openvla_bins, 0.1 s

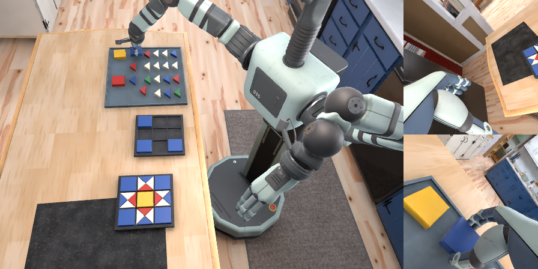R -320 -412 1434, -9 56 82, -19 -82 54, 52, tips 13 6 105, 20 70 105, 5 70 105, -8 34 51. L 123 140 655, -7 56 82, 82 -44 37, 81, tips 13 10 103, 18 -89 104, 3 -89 105, -11 -90 102. Base. Camera 1021, 8 -56 -82

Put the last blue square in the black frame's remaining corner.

132 134 121 128 128 128 119 128 128 128 128 128 128 128 128 128 128 128 128 128 128 128 128 128 128 255 128 128 128 128 128 128 128 128 128 128 128 128 128 128 128
